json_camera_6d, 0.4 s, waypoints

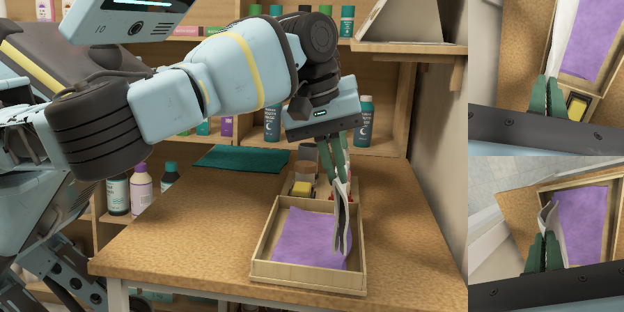R 157 29 710, 29 92 27, -94 21 28, 4. L 205 -25 901, 26 96 11, -93 22 28, 4. Base. Camera 397, 2 -96 -27
{"right": {"position": [0.157, 0.029, 0.710], "rotation": [-0.198, 0.330, -0.923, -0.937, 0.214, 0.277], "gripper": 0.004}, "left": {"position": [0.205, -0.025, 0.901], "rotation": [-0.245, 0.177, -0.953, -0.933, 0.223, 0.281], "gripper": 0.004}, "base": [0.000, 0.000, 0.000]}

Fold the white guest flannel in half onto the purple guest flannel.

{"right": {"position": [0.152, 0.070, 0.724], "rotation": [-0.192, 0.327, -0.925, -0.908, 0.298, 0.294], "gripper": 0.001}, "left": {"position": [0.199, 0.015, 0.913], "rotation": [-0.254, 0.178, -0.951, -0.903, 0.309, 0.299], "gripper": 0.001}, "base": [0.000, 0.000, 0.000]}
